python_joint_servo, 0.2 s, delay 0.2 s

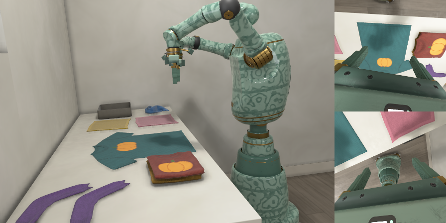R joints 117 32 -100 102 -107 106 -145, 460 -124 1094, 0 -1 -100, 0 -100 1, 110. L joints -27 147 30 100 156 -80 56, 476 269 1129, 0 0 -100, 0 100 0, 110. Torso joints 339. Base. Camera 457 1665 1282, 5 -98 -22, -100 -3 -6
right.servo_j([2.035, 0.553, -1.743, 1.786, -1.873, 1.850, -2.525])
right.gripper.move(0.110)
left.servo_j([-0.467, 2.563, 0.516, 1.753, 2.728, -1.396, 0.977])
left.gripper.move(0.110)
torso.move(0.339)
base.move(0.000, 0.000, 0.000)

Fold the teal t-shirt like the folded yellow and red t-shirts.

right.servo_j([2.036, 0.561, -1.742, 1.794, -1.873, 1.849, -2.524])
left.servo_j([-0.463, 2.567, 0.517, 1.757, 2.729, -1.395, 0.982])
base.move(0.034, 0.084, 0.112)
